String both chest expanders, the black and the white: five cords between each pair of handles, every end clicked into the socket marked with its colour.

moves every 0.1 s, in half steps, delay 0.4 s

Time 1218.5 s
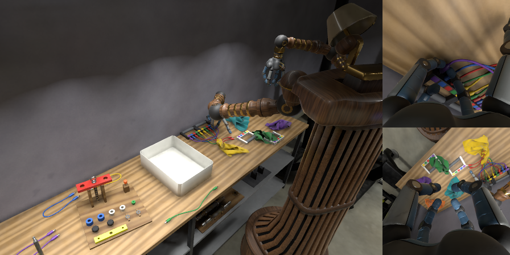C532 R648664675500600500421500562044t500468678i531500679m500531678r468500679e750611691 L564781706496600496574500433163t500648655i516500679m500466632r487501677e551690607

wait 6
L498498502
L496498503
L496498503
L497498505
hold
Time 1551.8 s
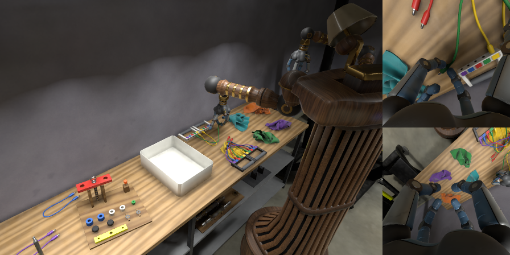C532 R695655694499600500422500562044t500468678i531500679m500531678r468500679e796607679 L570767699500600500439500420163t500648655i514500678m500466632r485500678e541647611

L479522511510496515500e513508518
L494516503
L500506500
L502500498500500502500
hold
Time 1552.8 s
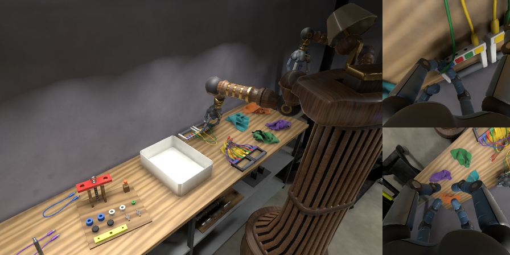C532 R695655694499600500422500562044t500468678i531500679m500531678r468500679e796607678 L553775706482598511450500413163t500648655i514500678m500466632r485500678e542649614

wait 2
L504500497502498500500
L508504497
L506506497502498502500
L504504497503500504500
L501506496501500504500
L502508498501500504500
L502510498503500504500
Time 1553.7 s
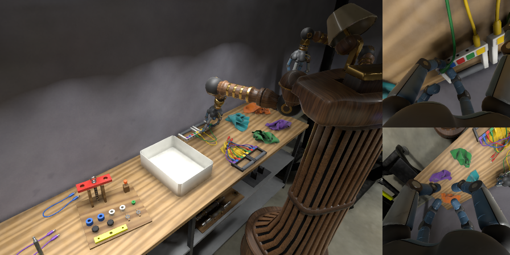C532 R695655694499600500422500562044t500468678i531500679m500531678r468500679e796607678 L554776706482598511451501413163t500648655i514501677m500466632r485500678e542649613

L501512496503500504500
L499512496501500504500i494499497
L501512496r510499495
Li496500498r511499494
L501510496500500500500
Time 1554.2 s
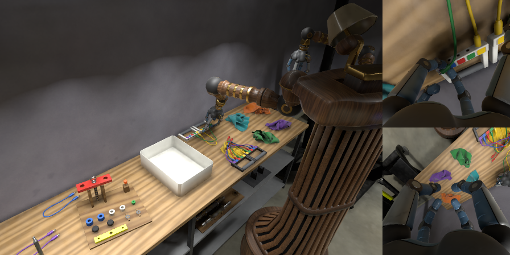C532 R695655694499600500422500562044t500468678i531500679m500531678r468500679e796607679 L554776706478597514451501413163t500648655i513501677m500466632r484501678e543649614

hold
hold
L503502495
L503498495
L501492496
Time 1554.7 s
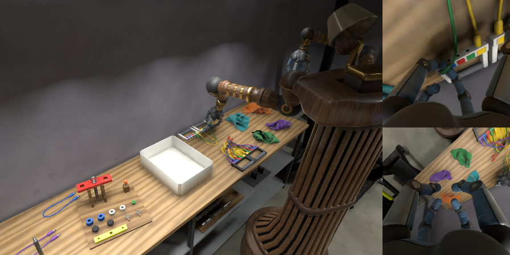C532 R695655694499600500422500562044t500468678i531500679m500531678r468500679e796607679 L554777706476596514451501413163t500648655i513500677m500466632r484500678e543649615

L501488496
Li493500496
Li492500496r508500496
hold
hold
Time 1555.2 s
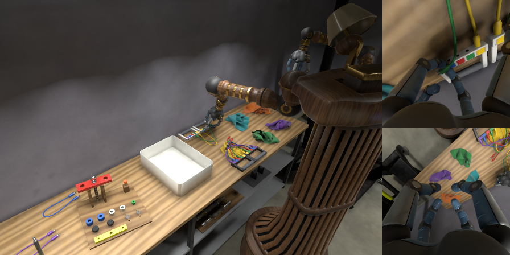C532 R694655694499600500422500562044t500468678i531500679m500531678r468500679e796607679 L554776706476596514451500413163t500648655i515501678m500466632r485500677e543649614

hold
hold
hold
Li484499490r516501490
hold
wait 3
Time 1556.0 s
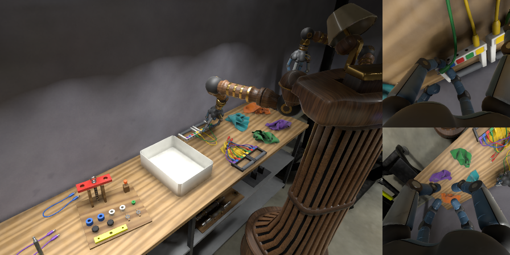C532 R695655694499600500422500562044t500468678i531500679m500531678r468500679e796607678 L554775706476596514451500413163t500648655i515501678m500466632r485499677e542648614

hold
Lr516500491
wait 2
L501496494500490500500e505502505
L500496488502480498500e503502504
L500498484501472496500e503506504
L497498480499466496500
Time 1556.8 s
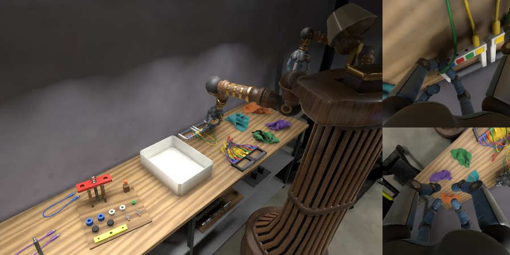C532 R695655694499600500422500562044t500468678i531500679m500531678r468500679e796607678 L554775706476596514451500413163t500648655i515500677m500466632r486499677e542648614

L499496478499464496500
L499498478499464496500
L499496480501464496500
L499496480501462496500e500508498
L497498478499462496500e502506502
